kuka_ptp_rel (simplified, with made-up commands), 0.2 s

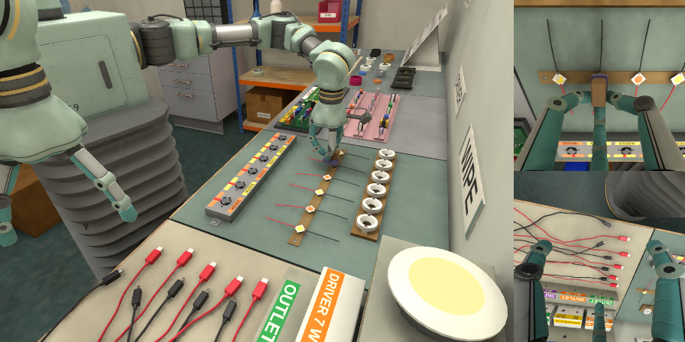R joints 100 34 -79 112 -122 128 125, 433 -132 224, 0 0 -100, 0 100 0, 142, tips 0 -82 147, 71 41 147, -71 41 147. L joints 85 72 -92 100 -124 100 -43, 441 450 46, 0 0 -100, 76 -65 0, 11, tips 0 16 146, 14 -10 146, -6 -3 142. Torso joints 309. Base. Camera 837 -156 470, -62 55 -56, 69 72 -6

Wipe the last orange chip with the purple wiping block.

L: PTP_REL {A1 -0.08, A2 0.05, A3 0.02, A4 0.11, A5 -0.02, A6 -0.07, A7 0.10}
L: GRIP(0.0)
